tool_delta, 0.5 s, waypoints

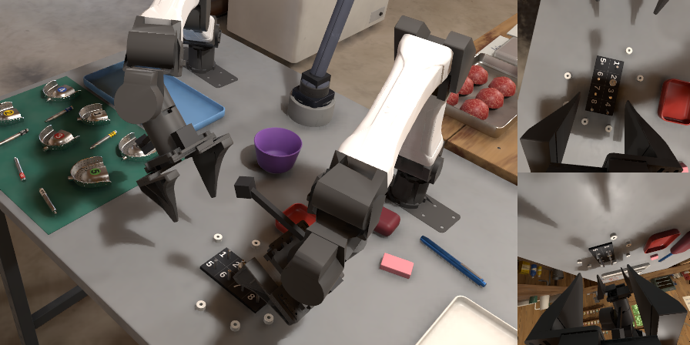R -50 630 675, 53 72 -45, 70 -7 71, 75. L 54 655 579, -36 90 25, 65 5 76, 75. Camera 715, 6 64 77, 100 -9 0

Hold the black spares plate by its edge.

R503499529501498496500 L500500500
